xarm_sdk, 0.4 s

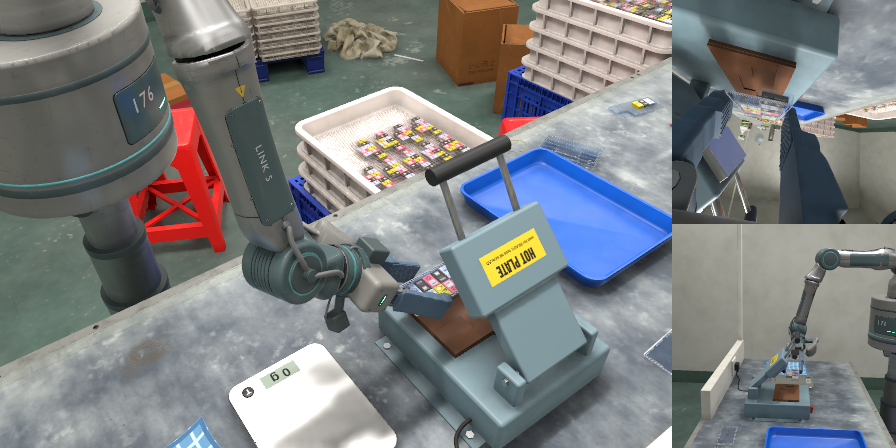R 613 -162 151, 54 61 -59, -71 70 7, 61. Camera 663 -768 762, -19 74 -64, 98 20 -6
arm.set_servo_cartesian([613.3, -161.9, 151.2, 173.0, 53.9, -140.3])
arm.set_gripper_position(573)

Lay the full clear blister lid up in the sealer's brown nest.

arm.set_servo_cartesian([655.8, -142.1, 119.1, 172.1, 56.5, -140.6])
arm.set_gripper_position(501)
